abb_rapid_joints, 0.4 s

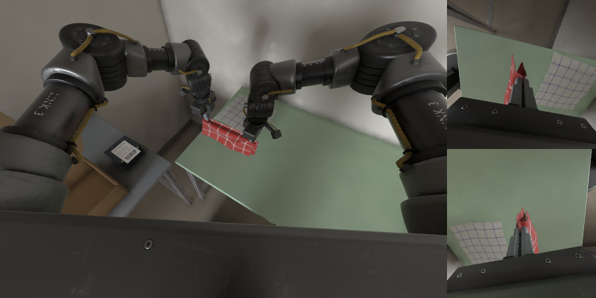R joints 96 10 -112 100 -72 -4 119, 511 -101 976, 11 -6 -99, -86 49 -12, 3. L joints 94 9 -112 71 -64 6 34, 626 104 976, 11 -6 -99, 86 -49 12, 3. Torso joints 833. Base. Head 3 58. Camera 119 3 1514, 53 3 -85, 5 -100 0
T_ROB_R: MoveAbsJ [95.7,10.2,-111.9,99.7,-71.8,-4.3,118.7], vmax, fine, tool0;
T_ROB_R: g_MoveTo 2.6;
T_ROB_L: MoveAbsJ [93.6,9.0,-112.5,70.8,-64.5,6.5,34.2], vmax, fine, tool0;
T_ROB_L: g_MoveTo 2.7;
Set_torso [833.0];
Set_base [0.0,0.0,0.0];
Set_head [2.9,58.0];

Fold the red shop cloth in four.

T_ROB_R: MoveAbsJ [96.7,15.3,-113.2,102.9,-72.3,-7.7,116.5], vmax, fine, tool0;
T_ROB_R: g_MoveTo 0.0;
T_ROB_L: MoveAbsJ [93.0,4.6,-111.1,67.6,-63.0,4.2,35.7], vmax, fine, tool0;
T_ROB_L: g_MoveTo 0.0;
Set_head [2.8,58.0];
